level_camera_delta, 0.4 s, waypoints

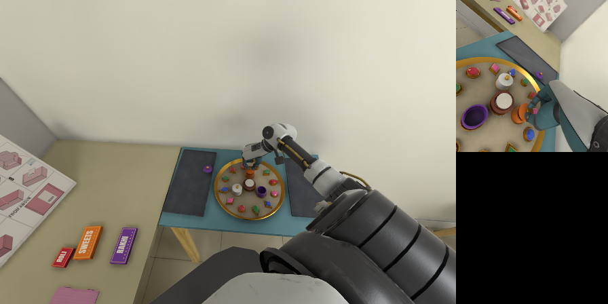R 94 702 499, 0 100 0, -100 0 8, 1, tips 15 35 124, 16 56 125, 7 45 63, -10 42 56, -22 42 51. Base. Head -36 50. Camera 1547, 0 77 64, 100 0 0

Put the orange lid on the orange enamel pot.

R500507500500500500499t501512496i502488495m500500500r501499501l501499501 B500501500 E502500
